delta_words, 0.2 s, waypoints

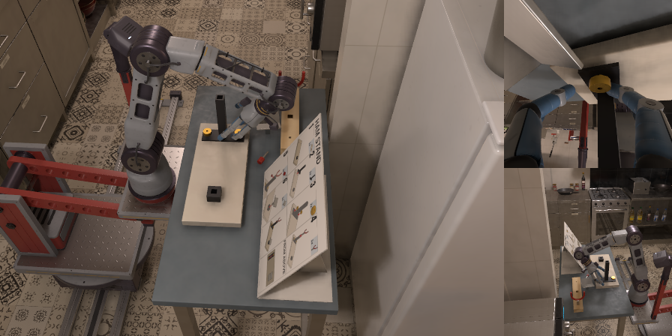R -78 1058 1084, -60 75 28, -36 6 -93, 42, tips 18 -25 147, 18 33 147, -18 74 147, -18 -74 147. Base. Camera 1121, -1 76 65, 100 2 0

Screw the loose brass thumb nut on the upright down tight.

R left 3 down 1 near 33 tipnear 5 ccw 4 tipleft 2 close 9t500500499i500492499m500500500 B500500500
